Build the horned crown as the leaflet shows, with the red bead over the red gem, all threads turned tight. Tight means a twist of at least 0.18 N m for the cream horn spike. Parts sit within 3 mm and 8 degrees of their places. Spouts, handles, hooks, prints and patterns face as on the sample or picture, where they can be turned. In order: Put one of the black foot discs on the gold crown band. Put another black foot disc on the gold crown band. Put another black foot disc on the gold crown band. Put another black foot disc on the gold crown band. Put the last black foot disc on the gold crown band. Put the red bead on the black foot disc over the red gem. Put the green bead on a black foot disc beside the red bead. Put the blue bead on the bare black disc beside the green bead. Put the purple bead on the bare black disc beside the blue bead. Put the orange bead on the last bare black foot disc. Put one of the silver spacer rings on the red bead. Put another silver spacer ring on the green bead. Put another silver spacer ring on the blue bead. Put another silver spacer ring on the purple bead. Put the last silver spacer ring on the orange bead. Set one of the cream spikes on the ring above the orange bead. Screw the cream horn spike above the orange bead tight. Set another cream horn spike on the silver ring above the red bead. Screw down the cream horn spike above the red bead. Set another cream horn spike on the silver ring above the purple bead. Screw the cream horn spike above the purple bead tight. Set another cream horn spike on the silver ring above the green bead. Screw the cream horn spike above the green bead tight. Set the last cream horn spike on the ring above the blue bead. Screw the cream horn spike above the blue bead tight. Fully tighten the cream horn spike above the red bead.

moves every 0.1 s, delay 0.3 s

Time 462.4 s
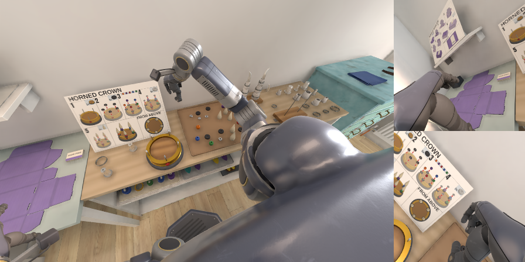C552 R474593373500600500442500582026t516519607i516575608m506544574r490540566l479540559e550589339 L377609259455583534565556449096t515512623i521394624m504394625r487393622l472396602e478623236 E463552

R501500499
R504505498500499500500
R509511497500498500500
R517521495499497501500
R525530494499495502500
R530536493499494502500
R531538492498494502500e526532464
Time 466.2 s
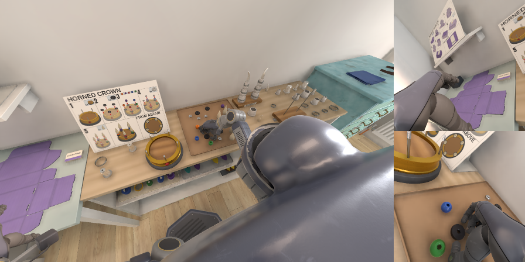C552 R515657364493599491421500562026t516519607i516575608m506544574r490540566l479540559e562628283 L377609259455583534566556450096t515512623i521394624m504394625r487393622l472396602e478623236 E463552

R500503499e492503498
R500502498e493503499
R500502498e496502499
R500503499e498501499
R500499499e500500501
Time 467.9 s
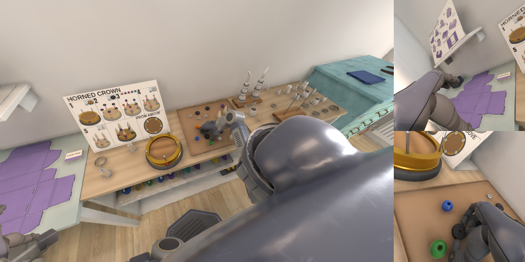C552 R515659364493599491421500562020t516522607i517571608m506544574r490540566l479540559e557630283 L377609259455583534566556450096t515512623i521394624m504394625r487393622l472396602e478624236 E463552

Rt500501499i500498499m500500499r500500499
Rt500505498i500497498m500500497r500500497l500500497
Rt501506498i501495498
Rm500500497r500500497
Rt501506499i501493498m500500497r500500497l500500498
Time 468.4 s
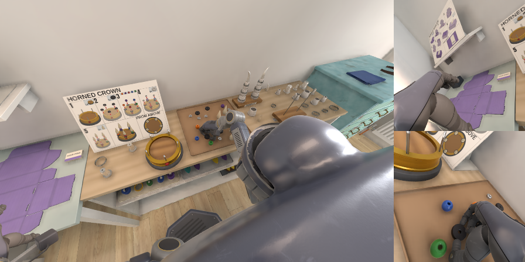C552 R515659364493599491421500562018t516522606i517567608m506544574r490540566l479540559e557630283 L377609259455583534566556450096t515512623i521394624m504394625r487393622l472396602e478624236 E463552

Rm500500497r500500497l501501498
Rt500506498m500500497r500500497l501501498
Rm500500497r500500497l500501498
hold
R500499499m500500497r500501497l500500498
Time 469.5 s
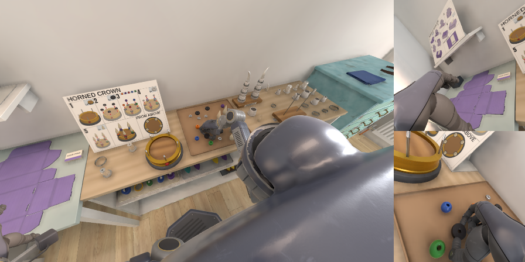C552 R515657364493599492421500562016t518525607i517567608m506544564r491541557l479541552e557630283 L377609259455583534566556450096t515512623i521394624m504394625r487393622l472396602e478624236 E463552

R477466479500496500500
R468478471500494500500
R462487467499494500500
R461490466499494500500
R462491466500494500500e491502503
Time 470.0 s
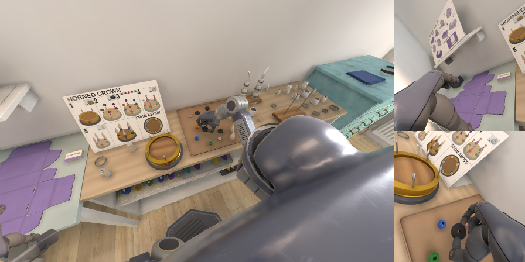C552 R509636359494599492420500560016t517525607i517567608m506545563r490543556l478542551e563626291 L377609259455583534565556450096t515512623i521394624m504394625r487393622l472396602e478624236 E463552

R462492466500494500500e492501505
R462492465500494501500e490500509
R462492465500494501500e489500514
R462491466500494500500e488497519
R463492467500495500500e486495522
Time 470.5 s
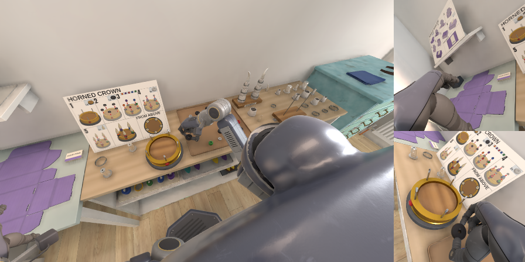C552 R488631342495599491414501550016t517525607i517567608m506545563r490543556l478542551e558627293 L377609259455583534565556450096t515512623i521394624m504394625r487393622l472396602e478623236 E463552

R467495471500495501500
R474499476500495501500
R483504484
R491508492
R497506496
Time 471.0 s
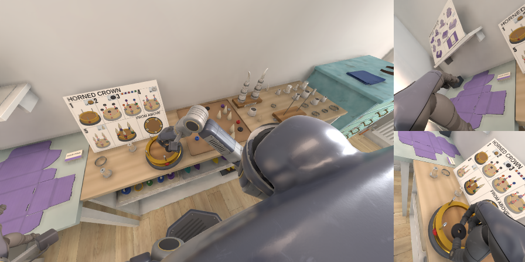C552 R468627324496599490409500541016t517525607i517567608m506545563r490543556l478542551e551626303 L377609259455583534566556450096t515512623i521394624m504394625r487393622l472396602e478624236 E463552

hold
hold
hold
hold
hold
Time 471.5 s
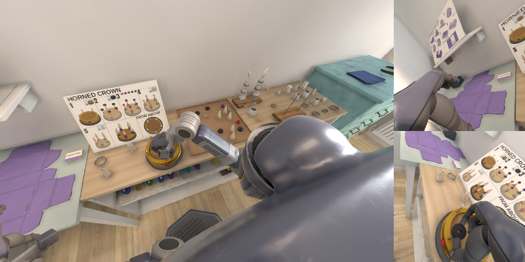C552 R463629320496599490408500539016t517525607i517567608m506545563r490543556l478542551e548626303 L377609259455583534566556450096t515512623i521394624m504394625r487393622l472396602e478624236 E463552

R501500500
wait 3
R501500500
R501502501
R501504501
R501505500
R500505499
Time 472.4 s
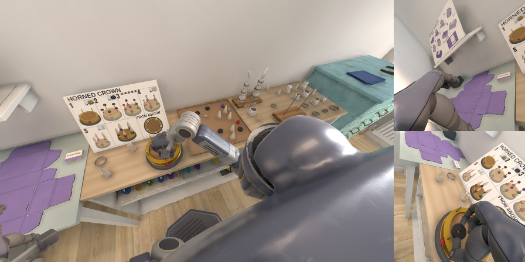C552 R463630321496599490408500539016t517525607i517567608m506545563r490543556l478542551e549627302 L377609259455583534566556450096t515512623i521394624m504394625r487393622l472396602e478624236 E463552

R500505499
R500506499
R501506499
R501504499
R500502499
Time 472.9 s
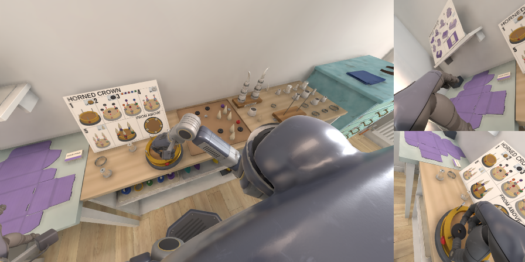C552 R463632321496599490408500539016t517525607i517567608m506545563r490543556l478542551e549628299 L377609259455583534566556450096t515512623i521394624m504394625r487393622l472396602e478624236 E463552

hold
hold
R501505499
R501512499
R500519499e502505481
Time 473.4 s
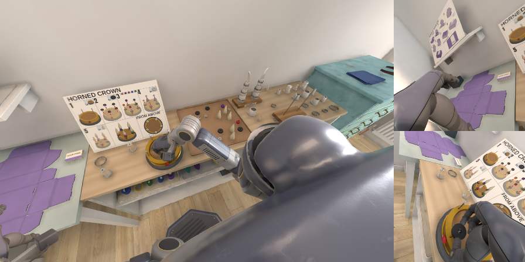C552 R463635321496599490408500539016t517525607i517567608m506545563r490543556l478542551e549629297 L377609259455583534566556450096t515512623i521394624m504394625r487393622l472396602e478624236 E463552

R500523499t499504498i501494498e500506477
R501518499t500501499i501498499e498505478
R501511499t500499500i500501500e498503486
R500505499t500497500i500502500e499501494
Rt499496501i499503500e499500499
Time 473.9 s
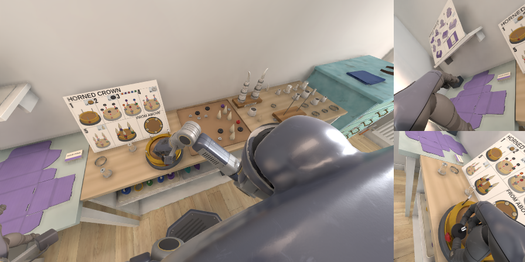C552 R463642321496599490408500539016t517525607i517567608m506545563r490543556l478542551e549631288 L377609259455583534566556450096t515512623i521394624m504394625r487393622l472396602e478624236 E463552

Rt499495500i499504500
Rt500498500m500499502r500499502l500499501
R501499499m500499506r500498504l500498504
R500493499r500497505l501497504
R501484499m500500506r500499506l501499505
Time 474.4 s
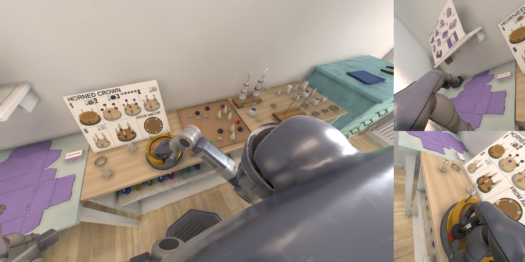C552 R463645321496599490408500539022t516521607i517571608m506545563r490543556l478542551e548632284 L377609259455583534566556450096t515512623i521394624m504394625r487393622l472396602e478624236 E463552

R503471501t500500499m500500506
R507462504500501500500r500501503l500500503
R519469514500505500500m500500503r500500502
R532483523500509500500t500499500i500502499r500500502l500500502
R540497528500511500500e513503482
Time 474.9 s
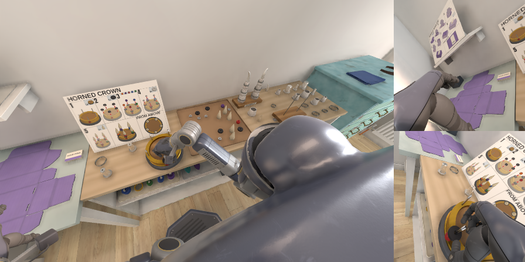C552 R464639321496599490408500539023t517520607i516573608m506544571r490541563l479539557e549630292 L377609259455583534566556450096t515512623i521394624m504394625r487393622l472396602e478624236 E463552

R542506529500512500500r500499501
R542510530500512500500r500499501
R541511530500511499500
R541511530500511499500
R541511530500512499500e504500489
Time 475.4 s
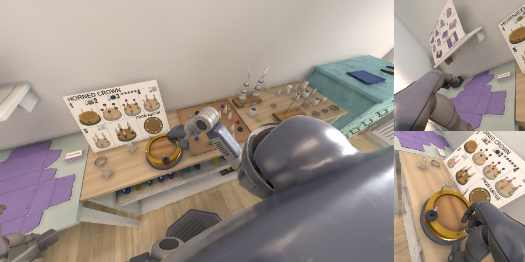C552 R480631333494599491415500553025t517519606i516575607m506544574r490541565l478539559e553630290 L377609259455583534566556450096t515512623i521394624m504394625r487393622l472396602e478624236 E463552

R542510531500512500500e505499494
R542510530501511500500e499501497
R541510530501511499500e498501500
R541510530500512499500e499499504
R541510530500512500500
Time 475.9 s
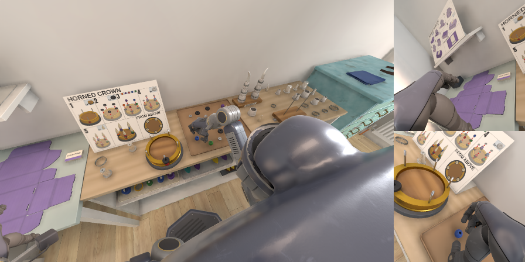C552 R504637350492599492429500571025t517519606i516575607m506544574r490540566l478539559e554631281 L377609259455583534566556450096t515512623i521394624m504394625r487393622l472396602e478624236 E463552

R540510529501511500500
R538513527501511499500
R533516523500510499500
R520517514500506500500
R508514505501502500500
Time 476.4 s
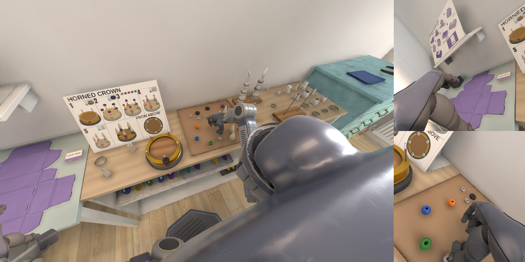C552 R526644367490599494446500584025t517519606i516575607m506544574r490540566l478539559e556630283 L377609259455583534566556450096t515512623i521394624m504394625r487393622l472396602e478624236 E463552

R502508500
R500502499
hold
hold
hold
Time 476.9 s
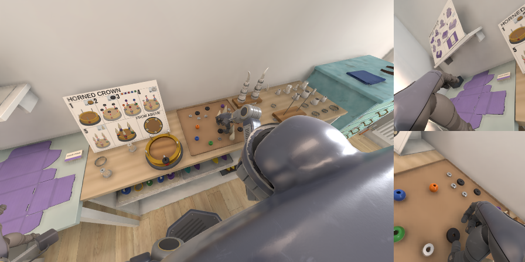C552 R536651374490599495454500589025t517519606i516575607m506544574r490540566l478539559e556630283 L377609259455583534566556450096t515512623i521394624m504394625r487393622l472396602e478624236 E463552

hold
R499498498
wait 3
R500503500
R501508500
R501513500
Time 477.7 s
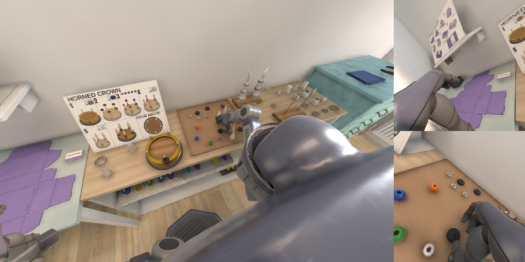C552 R536651374490599495454500589025t517519606i516575607m506544574r490540566l478539559e556630283 L377609259455583534566556450096t515512623i521394624m504394625r487393622l472396602e478624236 E463552

R500515499t500504500i500496500e489504496
R500512499i500495500
R500509498t500504500
Ri500495500
R500500499i500495500
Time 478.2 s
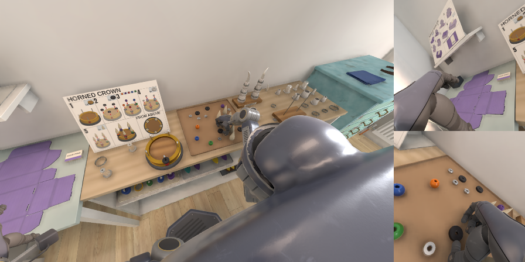C552 R536657374490599495454500589024t517520606i516574607m506544574r490540566l478539559e553631282 L377609259455583534566556450096t515512623i521394624m504394625r487393622l472396602e478624236 E463552

Rt501502500
Rt500500499i500499500
Rt500503499i500498499m500500498r500500498l501500498
Rt500505498i501495497m500500497r500500497
Rm500500497r500500497l501500497
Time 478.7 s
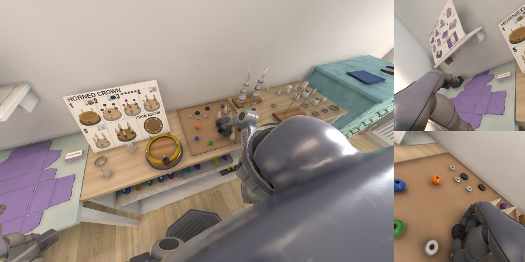C552 R536659374490599495454500589017t517523607i517567608m506544574r490540566l478539559e552632282 L377609259455583534566556450096t515512623i521394624m504394625r487393622l472396602e478624236 E463552

R500494499t500506498i501493498m500500497r500500497
R500487499m500500497r500500497l500500498
R500474499m500500497r500500497l500500498
R499464498m500500497r500500497l500500498
R493457495
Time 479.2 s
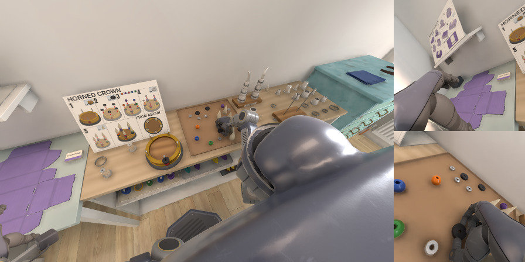C552 R536658374490599495454500589016t517524606i517568607m506544570r490540563l479539556e552631282 L377609259455583534566556450096t515512623i521394624m504394625r487393622l472396602e478624236 E463552

R484456490500498500500m500500497r500501497l500501498
R472466482500496500500
R462479476500494500500m500500497l500501498e498500502
R457488473500492500500m500501498r499501499
R457491473500492500500
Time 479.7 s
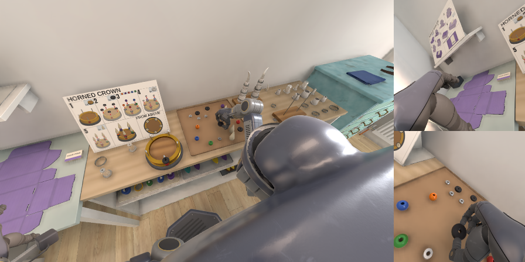C552 R533639372491599495453500588016t517525607i517568608m506544566r490540559l479540553e557629288 L377609259455583534565556450096t515512623i521394624m504394625r487393622l472396602e478624236 E463552

R456492473499493501500
R456492472499493501500r500502499l500501499
R456493472500493500500
R456493472500493500500e495499508
R456492473500493500500e498497513
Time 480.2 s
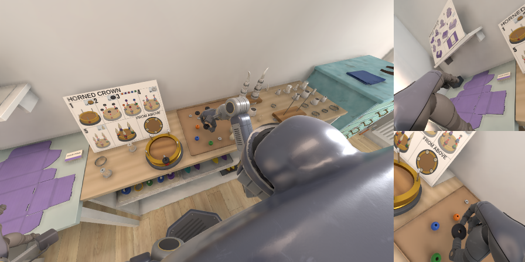C552 R510632359491599494442500582016t517525607i517568608m506545563r490541557l478541552e553630288 L377609259455583534566556450096t515512623i521394624m504394625r487393622l472396602e478624236 E463552

R458492474500493500500e496496516
R463496476500493501500e494497514
R470500480500494501500e494499509
R480504487
R490507493500499500500
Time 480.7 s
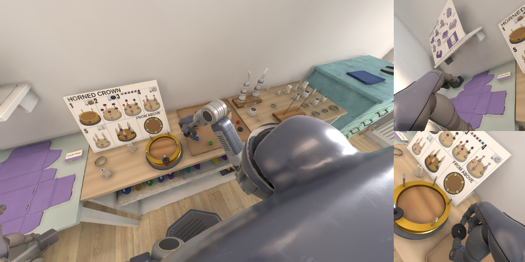C552 R486628345493599493432501573016t517525607i517568608m506545563r490543556l478542551e550630293 L377609259455583534566556450096t515512623i521394624m504394625r487393622l472396602e478623236 E463552

R497506497
hold
hold
hold
hold
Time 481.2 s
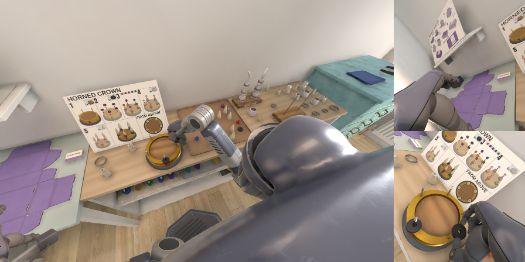C552 R476630339493599492428500569016t517525607i517568608m506545563r490543556l478542551e548630294 L377609259455583534566556450096t515512623i521394624m504394625r487393622l472396602e478624236 E463552

hold
R501500499
hold
R500500500
hold
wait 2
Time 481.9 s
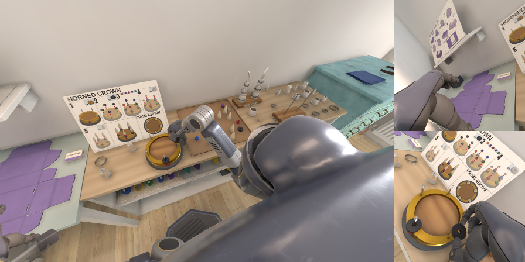C552 R476630339493599492428500569016t517525607i517568608m506545563r490543556l478542551e548630293 L377609259455583534566556450096t515512623i521394624m504394625r487393622l472396602e478624236 E463552

R501501498
R501503498
R501504499
R501504499
R500504499
R500503499
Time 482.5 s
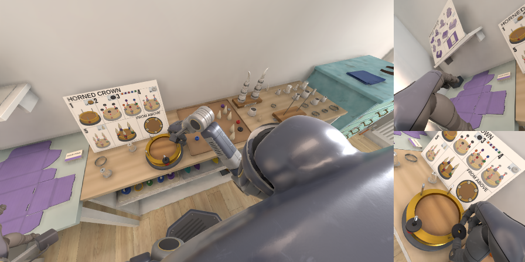C552 R477631339493599492428500569016t517525607i517568608m506545563r490543556l478542551e547631292 L377609259455583534566556450096t515512623i521394624m504394625r487393622l472396602e478624236 E463552

R500503499
R501503499
R501502499
hold
hold
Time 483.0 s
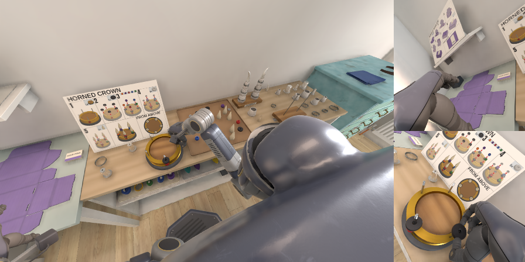C552 R477634339493599492428500569016t517525607i517568608m506545563r490543556l478542551e547631289 L377609259455583534566556450096t515512623i521394624m504394625r487393622l472396602e478624236 E463552

hold
R500506499
R500513499
R500519499
R501522499t500504499i501494498
R500518499t500501499i500498499
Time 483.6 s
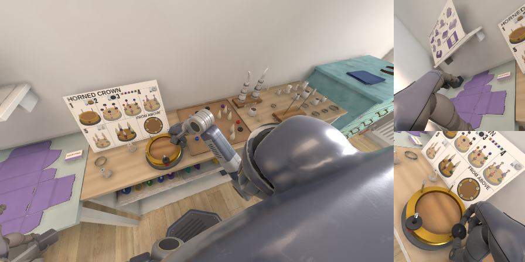C552 R477635339493599492428500569016t517525607i517568608m506545563r490543556l478542551e546632287 L377609259455583534566556450096t515512623i521394624m504394625r487393622l472396602e478624236 E463552

R500511499t500499500i500501500
R501505499t500498500i500502500
Rt500496500i500503500
Rt499496500i499504500
hold
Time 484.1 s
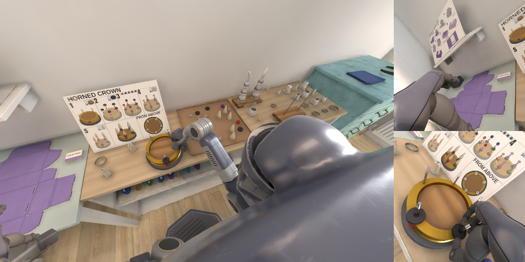C552 R477645339493599492428500569017t517525607i517568608m506545563r490543556l478542551e540634275 L377609259455583534566556450096t515512623i521394624m504394625r487393622l472396602e478624236 E463552

R500498499t500499500m500499505r500498503l500498504
R500492499m500498507r500498506l500499503
R500484500m500499507r500499504l501498506
R501471502m500500506r500500502l501500503
R503462507r500500502l500500503e522487554
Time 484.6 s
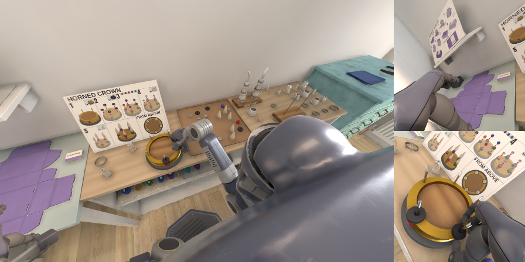C552 R477645339493599492428500569024t516520607i516573608m506544564r490542557l478541552e540634274 L377609259455583534566556450096t515512623i521394624m504394625r487393622l472396602e478624236 E463552

R508470523500501501500m500501503l500500502e519484551
R513485538500503500500t500499500i500502500r500500502e514485537
R516499546500504500500m500500501r500500502e511488524
R516508547500503500500r500500502l501500501
R517512548500504501500r500500502
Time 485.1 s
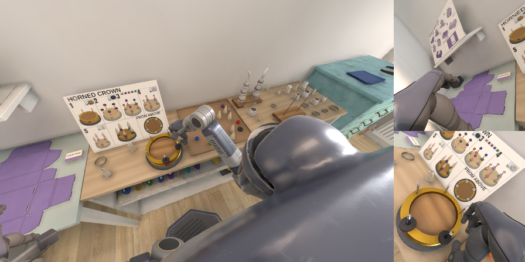C552 R478631344493599492429500570023t517520607i516573608m506543573r490541562l478540557e549629295 L377609259455583534566556450096t515512623i521394624m504394625r487393622l472396602e478624236 E463552

R516512548501504501500
R516512547501504500500r500499501l500499501
R516512547501504500500r500499501
R516512547501504500500
R516512547501503500500i500500499e503483523
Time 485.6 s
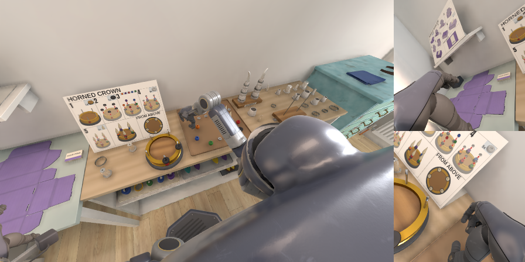C552 R487635370492599492434500575025t517519607i516575608m506544574r490541565l479540559e554623306 L377609259455583534566556450096t515512623i521394624m504394625r487393622l472396602e478623236 E463552

R516511547501503500500
R516512547501504500500
R514515543501504500500
R512518537501503500500
R508518522501502500500
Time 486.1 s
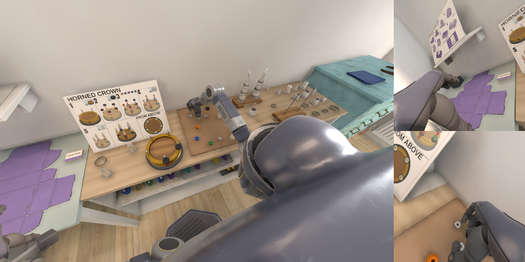C552 R497642397491599493438500579025t517519607i516575607m506543574r490540566l479539560e555615317 L377609259455583534565556450096t515512623i521394624m504394625r487393622l472396602e478623236 E463552

R503515509
R500508501
R500502499
hold
hold
